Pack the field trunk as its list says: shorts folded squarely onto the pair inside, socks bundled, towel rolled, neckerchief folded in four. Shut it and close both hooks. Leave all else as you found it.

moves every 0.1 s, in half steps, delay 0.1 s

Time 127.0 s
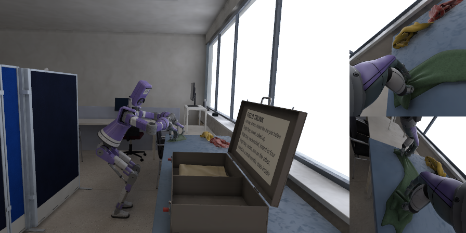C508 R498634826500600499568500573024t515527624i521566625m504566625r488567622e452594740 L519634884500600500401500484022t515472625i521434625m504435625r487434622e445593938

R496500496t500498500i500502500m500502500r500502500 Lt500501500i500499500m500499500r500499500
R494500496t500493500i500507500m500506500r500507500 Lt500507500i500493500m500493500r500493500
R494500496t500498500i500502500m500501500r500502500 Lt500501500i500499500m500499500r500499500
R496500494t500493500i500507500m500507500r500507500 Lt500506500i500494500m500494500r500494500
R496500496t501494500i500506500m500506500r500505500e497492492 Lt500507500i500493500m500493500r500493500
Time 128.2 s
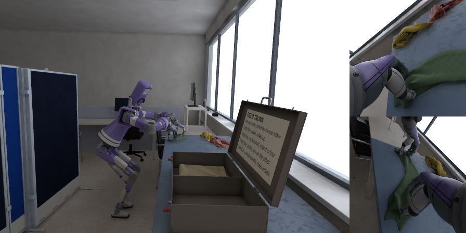C508 R497634824500600499568500573050t515514624i521579625m504579625r488580622e451593738 L519634884500600500401500484049t515485625i521421626m504421625r487420622e445593938

R500476500 L500478500
R500462500 L500462500
R500454500 L500452500
R502446498 L496442506
R502448498t500497500i500503500m500503500r500502500 L491442511500502500500
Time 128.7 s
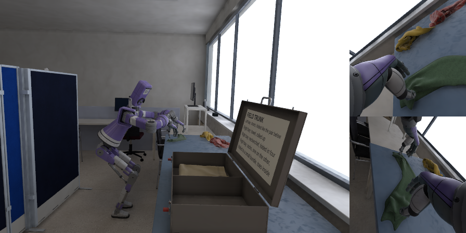C508 R497626824500600499568500573050t515514624i521579625m504579625r488580622e452590738 L519626884500600500401500484049t515485625i521421626m504421625r487420622e446591938

R504450496t500495500i500505500m500505500r500505500 L487446517500510500500
R506458494 L480456523500518500500
R508464495 L476462530500524500500
R508468495 L471460538500526500500e457476539
R509470493e500480498 L467458540500528500500
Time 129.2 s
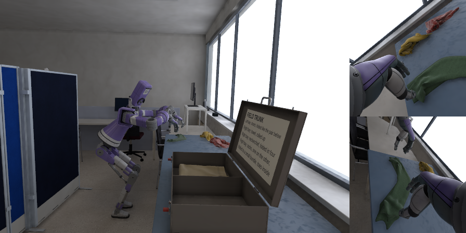C508 R498614823500600499568500573059t515510624i521584625m504584625r488585622e453585739 L514613891500600500400500498049t515485625i521421626m504421625r487420622e441586943

R509470493 L467458540500526500500
R509468493502500500500 L469460540500526500500
R511470493 L469460540500526502500
R509472493 L471462534498524502500
R507476492 L476470528498520500500
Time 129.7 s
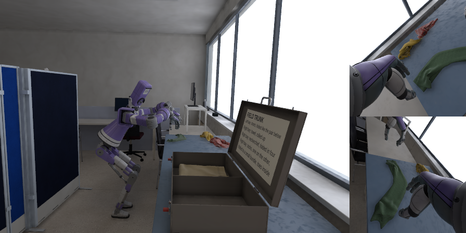C508 R501606821500600500568500573059t515510624i521584625m504584625r488585622e453581739 L506602901500600500403500522049t515485625i521421626m504421625r487420622e429580952

R504482494 L482480523500514500500
R504488496 L489486515500510502500
L495492508
hold
hold
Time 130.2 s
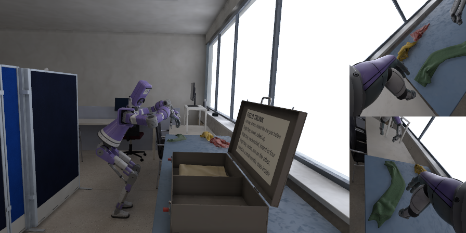C508 R501603820500600500568500573059t515510624i521584625m504584625r488585622e453579739 L502598905500600500405500532049t515485625i521421626m504421625r487420622e424579955

hold
R505504508500496500500t500499500i500501500m500501500r500501500
R509510517500494500500
R514518527500490500500t500499500
R519524536500488500500
R523528542500484500500
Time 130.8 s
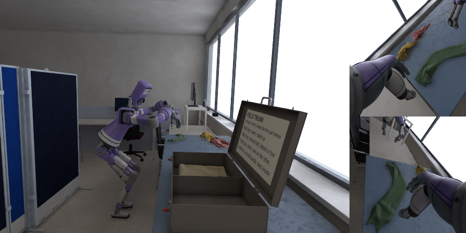C508 R504605824500600500564500577061t515509624i521585625m504585625r488585622e455580742 L502598905500600500405500532049t515485625i521421626m504421625r487420622e424579954

R525530546500484498500
R525532548500484498500
R525532548500482500500
R525530548500482500500e521508544
R525530548500484498500
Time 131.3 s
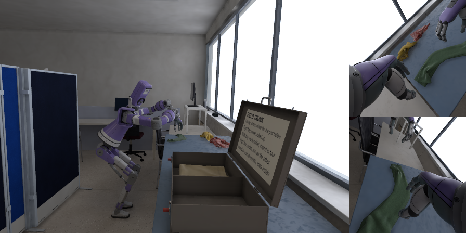C508 R510614837500600500551500586061t515509624i521585625m504585625r488585622e462585753 L502598905500600500405500532049t515485625i521421626m504421625r487420622e424579954

R523534544500484498500
R519538537500484500500
R514548527500488500500
R509554517
R504552506
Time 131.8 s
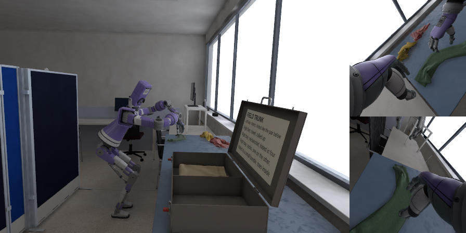C508 R515624846500600500539500592061t515509624i521585625m504585625r488585622e466589764 L502598905500600500405500532049t515485625i521421626m504421625r487420622e424579954

R502544502
R500534500
R500522500
R500512500
hold
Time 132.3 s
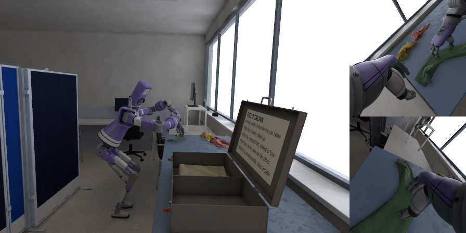C508 R516634847500600500539500592061t515509624i521585625m504585625r488585622e465594765 L502598905500600500405500532049t515485625i521421626m504421625r487420622e424579954

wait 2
R500500500
R500504500
R500508500
R500510500
R500510500
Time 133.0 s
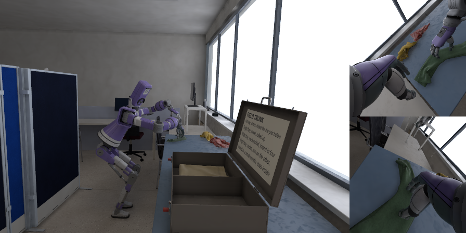C508 R516635847500600500539500592061t515509624i521585625m504585625r488585622e465595765 L502598905500600500405500532049t515485625i521421626m504421625r487420622e424579954

R500510500
R500510500
R500510500
R500512500
R500512500
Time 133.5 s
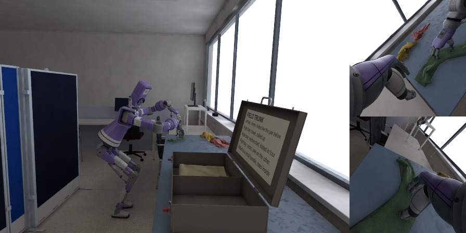C508 R516637847500600500539500592061t515508624i521585625m504585625r488585622e465596765 L502598905500600500405500532049t515485625i521421626m504421625r487420622e424579954

Ri500501500m501501500
hold
R498512498m501502500
hold
Rt500504500i500498500m500499500r500496500
Rt501513499i500492500m500496500r500494500
Rt501522498i500487499m500494500r500494500
Rt502524497i500486499m500492500r500495500
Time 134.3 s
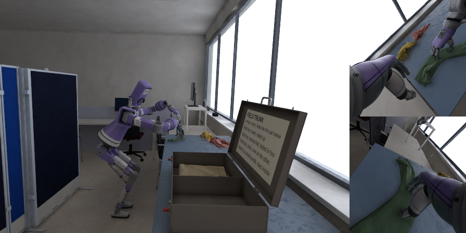C508 R516637847500600500539500592054t515513624i521581625m504583624r488581622e465596765 L502598905500600500405500532049t515485625i521421626m504421625r487420622e424579954

R500510500i500489499m500492500r500494500
R500510498t500506499m500493500r500492500
Rt500499501m500496500r500494500
Rt499492502i500502501m500501501r499500500
Rt499485502i500507501m500505501r500506500
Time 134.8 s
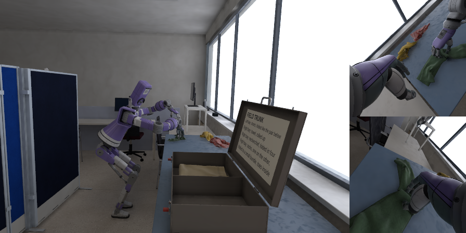C508 R516637847501600501539499592024t516532622i521570624m504573624r488572622e465597765 L502598905500600500405500532049t515485625i521421626m504421625r487420622e424579955

Rt499484502i500509501m500506501r500507500
Rt499485502i500509501m500506501
Rt499488501i500508500m499505501
Rt500490501
Ri500504500
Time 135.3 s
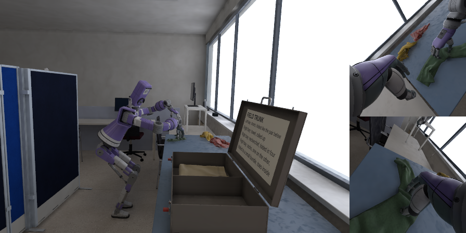C508 R516637847500600500539500592049t515515624i521579625m504579625r487579622e465596765 L502598905500600500405500532049t515485625i521421626m504421625r487420622e424579954

Rt501503500i500499500m500500501r500496500
Rt501515499i500493500m500497500r500495500
Rt502527495i500486499m501493499
Rt503537490i499481497m501490498
Ri499483496m500490498r500496500
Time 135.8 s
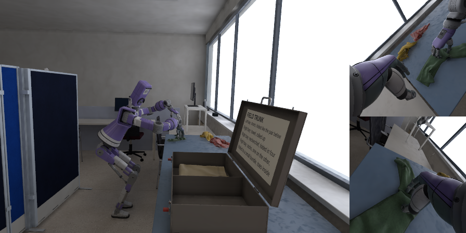C508 R516637847500600500539500592028t516530622i521572625m504575624r487574622e465596765 L502598905500600500405500532049t515485625i521421626m504421625r487420622e424579954

Rt501510497i500491498r500494500
R498510498t500500501i500496500m500497501
Rt499491504i500501501m500501502r500499500
Rt499481505i500506502m500504502r500503500
Rt499479505i501508502m500505502r500504500
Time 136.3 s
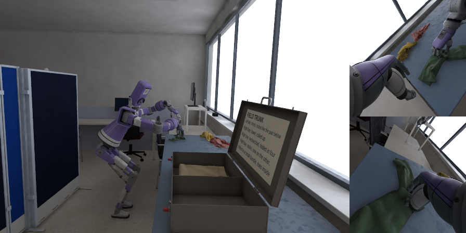C508 R516637847501600501539499592012t516540621i520565624m504568624r487569622e465597765 L502598905500600500405500532049t515485625i521421626m504421625r487420622e424579954

Rt499481503i501509502m500506502
R500512498t499484502i501508501m500505502
Rt500487501i500507501m500504501
Rt500490501m500504501
R500512498t500503500i500499500m500500501r500495500
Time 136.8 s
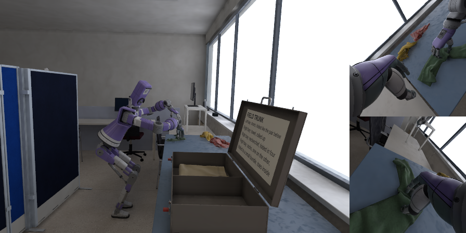C508 R516637847501600500539499592039t515519624i521573626m504573625r487573622e465596765 L502598905500600500405500532049t515485625i521421626m504421625r487420622e424579954

Rt501514498i500493499m500497499r500494500
Rt502525494i500487497m500493498
Rt503530491i499484496m500492498
Rt503524491i499486496m500492498r500498500
Rt501511497i500492498m500495500r500497500
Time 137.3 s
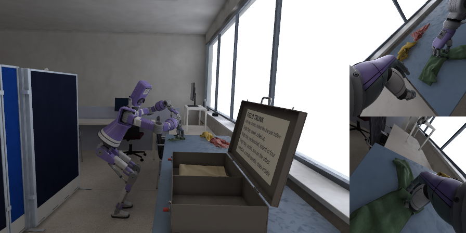C508 R516637847500600500539500592007t516542619i521562623m504566623r487567622e465597765 L502598905500600500405500532049t515485625i521421626m504421625r487420622e424579954

Rt500503500i500496499m500498500r500496500
R500510496t500499501i500498500m500499501
Rt500497502i500499501r500497500
Rt500495502i500500501m500500501
R498512498t500495502m500501501
Rt499493502i500502501m500502501r500502500
Rt499492502i500503501m500501501r500503500
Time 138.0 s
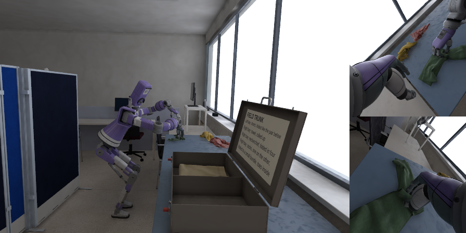C508 R516637847501600501539499592010t516538622i521562624m504564624r487562622e465597765 L502598905500600500405500532049t515485625i521421626m504421625r487420622e424579954

Rt499492502r500503500
R500512496t500495502i500503501m500503501r500499500
Rt501505500i500498500m500500501r500496500
Rt502514495i500493498m500497499
Rt502521492i500489496m500494498
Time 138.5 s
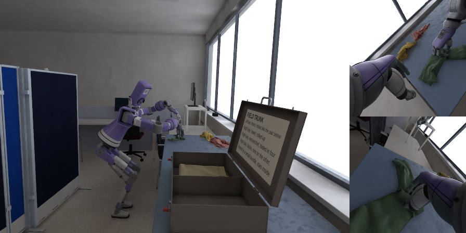C508 R516637847501600501539499592014t515535623i521562624m504564624r487563622e465597765 L502598905500600500405500532049t515485625i521421626m504421625r487420622e424579954

Rt503524489i500486495m500493498r500498500
R498510498
Rt503525487i499484494m500493498
Rt503527486i499483494m501492498r500498500
hold
R500512498t503528485i499482493r500497500
Rt503529485i498481493m500491497
R498512498r500497499
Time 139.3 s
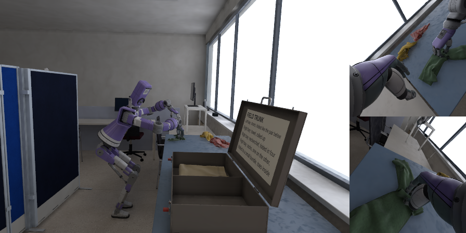C508 R516637847501600501539499592004t517541622i522559624m505560624r487559622e465597765 L502598905500600500405500532049t515485625i521421626m504421625r487420622e424579954

hold
Rt503530484i499480492m500491497r500497499
hold
Rt503531484
Rm500491496
Rt502532483r501498500
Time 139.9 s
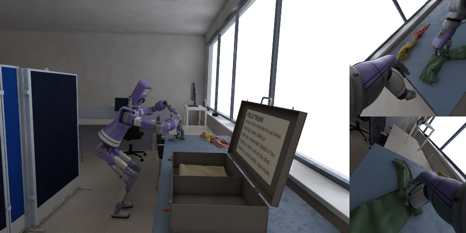C508 R516637847501600501540499592003t518540623i525558625m504559624r487557622e465597765 L502598905500600500405500532049t515485625i521421626m504421625r487420622e424579954

Rm500490496r501497500
R498508500
R498502500
R498490502
R498476502t502533483i494480492
R500464504
R500456504i496479491m501490496
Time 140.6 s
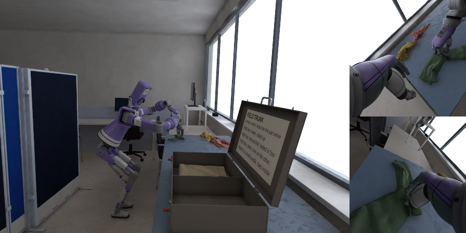C508 R516634847500600500539500592003t517541623i521559625m503558624r488555622e465595765 L502598905500600500405500532049t515485625i521421626m504421625r487420622e424579954

R502454506t504533482i501477490r500498500
R500456506
R501454508498502502500
R499454508m501489495r500498499
R501454510
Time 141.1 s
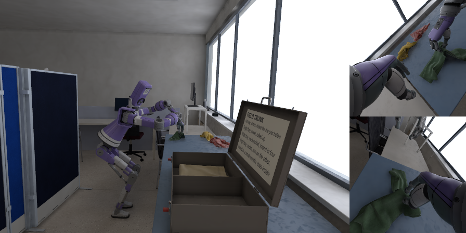C508 R516622849499600499540501592003t518540623i524559626m504558625r487554623e467590767 L502598905500600500405500532049t515485625i521421626m504421625r487420622e424579954

R501456510
R501456512e505470512
R499456512e505468512
R501456512
R501456512
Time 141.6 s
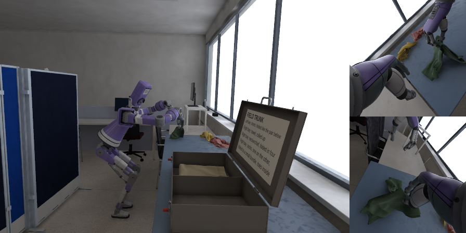C508 R516610852499600499540501592003t519540623i525559626m504558625r487554622e468582771 L502598905500600500405500532049t515485625i521421626m504421625r487420622e424579954

R499456514
R499456514
R501460512
R501464512
R501474508
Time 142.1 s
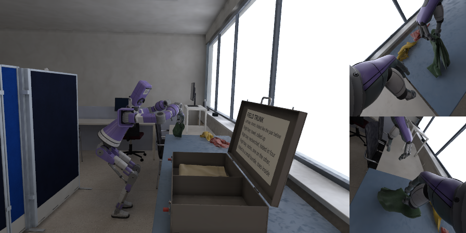C508 R516599855499600499540501592003t519540623i525559626m504558625r487554622e469576776 L502598905500600500405500532049t515485625i521421626m504421625r487420622e424579954

R500478506
R500488504
hold
hold
hold
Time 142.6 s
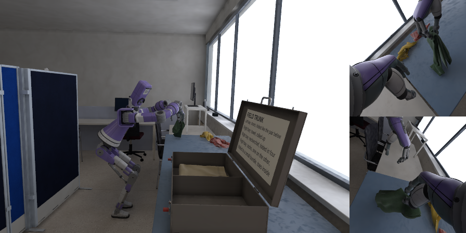C508 R516595857499600499540501592003t519540623i525559626m504558625r487554622e470573778 L502598905500600500405500532049t515485625i521421626m504421625r487420622e424579954

hold
hold
hold
hold
hold
R500502494502500498500
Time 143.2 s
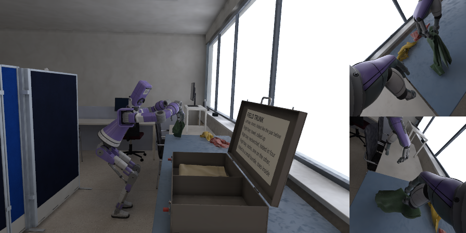C508 R516595857499600499540501592003t519540623i525559626m504558625r487554622e470573778 L502598905500600500405500532049t515485625i521421626m504421625r487420622e424579954

R499506486504500498500
R500510478506500498500
R500512474508498497500
R500514468510498495500
R498516466512500495500e488524449
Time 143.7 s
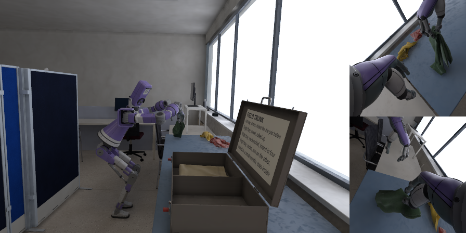C508 R516597853501600503540497592003t519540623i525559626m504558625r487554622e469577772 L502598905500600499405500532049t515485625i521421626m504421625r487420622e424579954

R499518464512500497500
R499518464510500497500
R499518464510500497500
R499518464510500495500
R498520466510498497500
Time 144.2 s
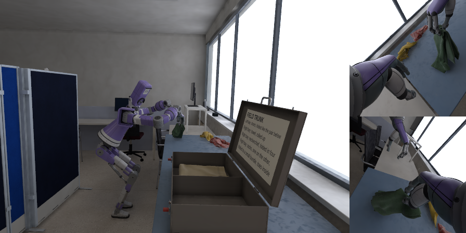C508 R516601844506599514539485591003t519541623i525559626m504558625r487554622e465584759 L502598905500600499405500532049t515485625i521421626m504421625r487420622e424579955

R500520466508498497500
R500520466508500497500
R498520466508500497500
R498522466508500497500
R498522468508500497500
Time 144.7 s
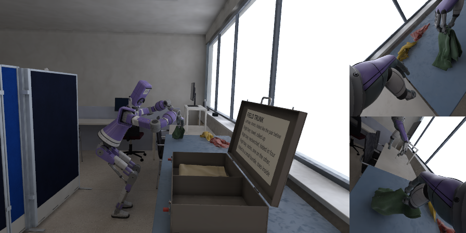C508 R516606835510597522538476589003t519541623i525559626m504558625r487554622e459591750 L502598905500600499405500532049t515485625i521421626m504421625r487420622e424579955

R498524468508500497500
R500522468508500497500
R500524468e478512472
R498524470504500498500
R498524470
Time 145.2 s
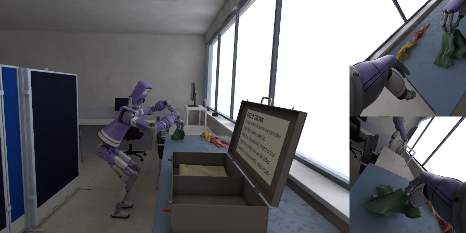C508 R516612827512595528537469587003t519541623i525559626m504558625r487554622e453596742 L502598905500600500405500532049t515485625i521421626m504421625r487420622e424579955

R500524470502500500500
R500526470502500500500
R498526472
R498526472502500498500
R500526472
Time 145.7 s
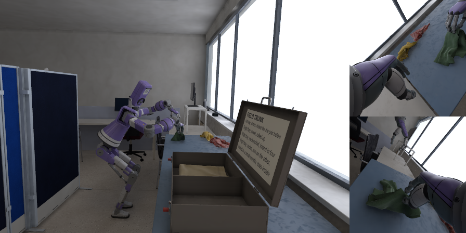C508 R515619819513594530537467587003t519541623i525559626m504558625r487554622e448600737 L502598905500600500405500532049t515485625i521421626m504421625r487420622e424579954

R500528472502500500500
R500528474
R500530476
R500530478
R499526480
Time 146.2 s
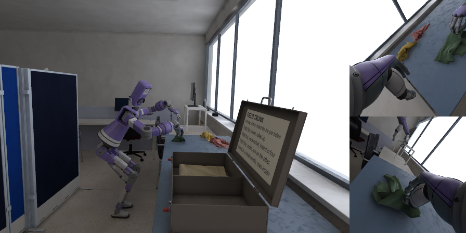C508 R515626812513594532537466586003t518541623i525559626m504558625r487554622e443603733 L502598905500600500405500532049t515485625i521421626m504421625r487420622e424579954

R499522484
R501516488
R501512492
hold
hold
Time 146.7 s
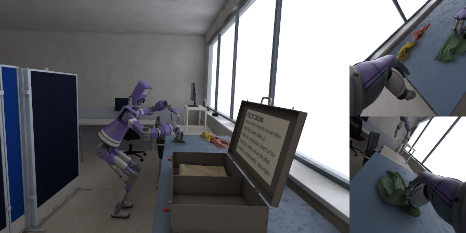C508 R515632808513594532537466586003t518541623i525559626m504558625r487554622e441605732 L502598905500600500405500532049t515485625i521421626m504421625r487420622e424579954

hold
hold
R496496500
R494492498
R492488495
R488484495
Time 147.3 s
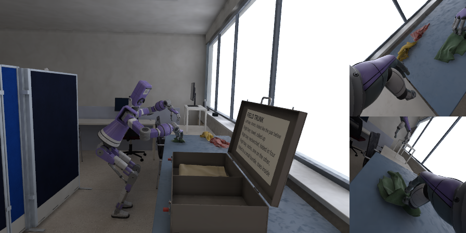C508 R514631808513594531537466586003t518541623i525559626m504558625r487554622e440605732 L502598905500600500405500532049t515485625i521421626m504421625r487420622e424579954

R484480495e491484485
R482480495
R480484495
R478488492
R476496492500498500500
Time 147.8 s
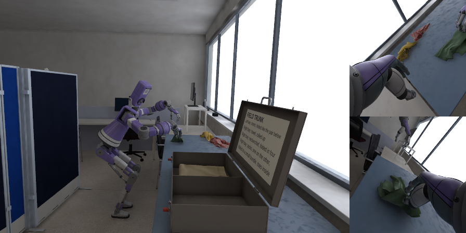C508 R510626806514594531537466586003t518541623i525559626m504558625r487554622e438602728 L502598905500600500405500532049t515485625i521421626m504421625r487420622e424579954

R476504492500494500500
R478510492502494500500
R478514492502494500500
R478516492500494500500
R480514493500494500500
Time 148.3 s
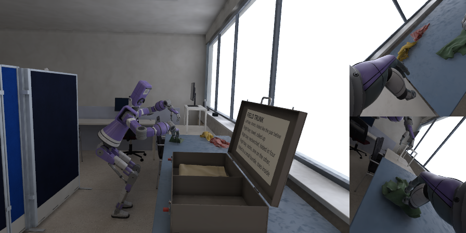C508 R504628804512594533533465588003t519541623i525559626m504558625r487554622e433602725 L502598905500600500405500532049t515485625i521421626m504421625r487420622e424579954

R482514493500494500500
R484512495
R488508495500498502500
R492506497500498502500
R496504498500498500500
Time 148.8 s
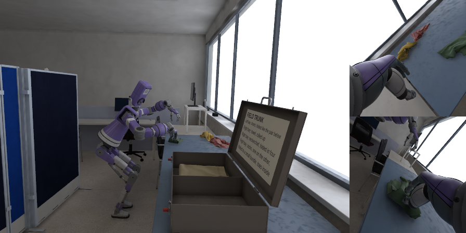C508 R500631803511594533530465589003t519541623i525559626m504558625r487554622e430602723 L502598905500600500405500532049t515485625i521421626m504421625r487420622e424579954

hold
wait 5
L500502498
L501504488
L504508476
L509514463
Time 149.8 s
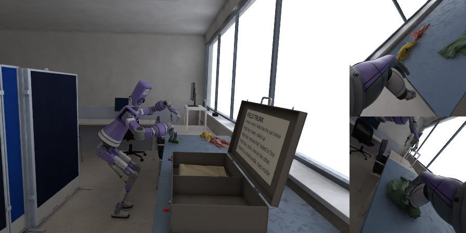C508 R499631803511594533530465589003t519541623i525559626m504558625r487554622e429602723 L502598904500600500405500532049t515485625i521421626m504421625r487420622e425579954

L512520451
L512522441
L513524435500498498500
L513526433
L513526433e540504471
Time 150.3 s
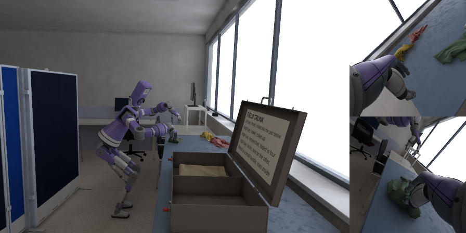C508 R499631803511594533530465589003t519541623i525559626m504558625r487554622e429602723 L505603891500600500405500531049t515485625i521421626m504421625r487420622e433581949

L513524433
L515522433500500500500
L513526433
L513526431500498500500
L513524435
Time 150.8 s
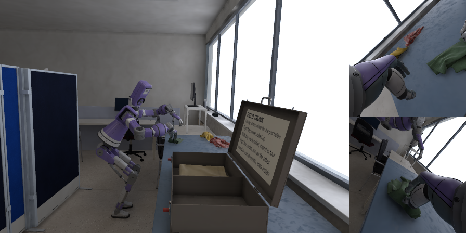C508 R499631803511594533530465589003t519541623i525559626m504558625r487554622e429602723 L509610873500600500405500531049t515485625i521421626m504421625r487420622e445584940

L515524435
L515526433
L513526433e536506450
L513528433500498498500
L512530439
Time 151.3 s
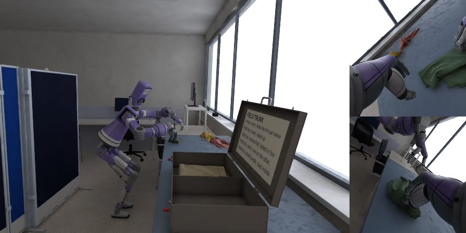C508 R499631803511594533530465589003t519541623i525559626m504558625r487554622e429602723 L512617855500600500405500530049t515485625i521421626m504421625r487420622e455587928

L510544449
L507556462500500500500
L504558478
L501550490
L498538496
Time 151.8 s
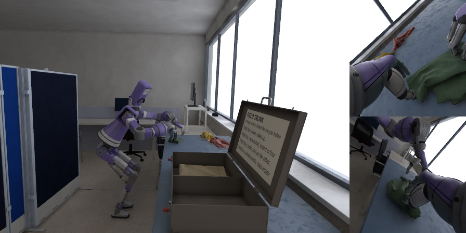C508 R499631803511594533530465589003t519541623i525559626m504558625r487554622e429602723 L515628843500600500404500529049t515485625i521421626m504421625r487420622e459593918

L500526498
L500514498
hold
hold
hold
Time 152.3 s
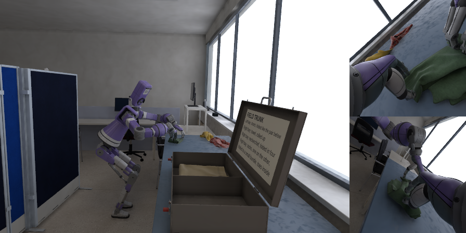C508 R499631803511594533530465589003t519541623i525559626m504558625r487554622e429602723 L514635842500600500404500529049t515485625i521421626m504421625r487420622e459596918

hold
L500502500
hold
L500504500
hold
L500504500
hold
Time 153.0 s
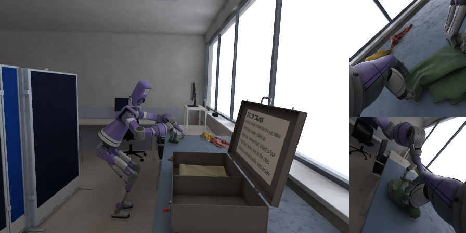C508 R499631803511594533530465589003t519541623i525559626m504558625r487554622e429602723 L514635842500600500404500529049t515485625i521421626m504421625r487420622e459597918

L500504500
hold
L500504500
hold
L500504500
